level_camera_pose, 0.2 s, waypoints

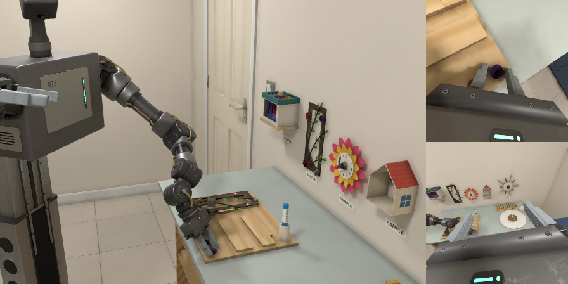R -309 165 719, 96 19 21, 24 -15 -96, 110. L -2 740 1088, 53 82 -23, -41 0 -91, 39. Base. Camera 770, 0 33 94, 100 0 0
R423541430596519521524485404110 L499685522553582477459500409039 B500500500

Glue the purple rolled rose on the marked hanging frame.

L500685522552582477459500409031
